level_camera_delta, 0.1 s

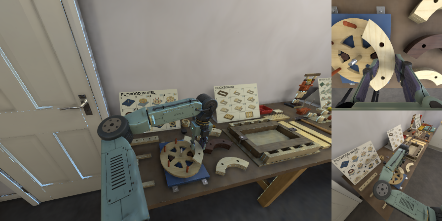R 168 448 418, 0 100 0, 98 0 21, 40. Base. Camera 534, 0 49 87, 100 0 0

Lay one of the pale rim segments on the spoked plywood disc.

R500511500500500500490 B500500500
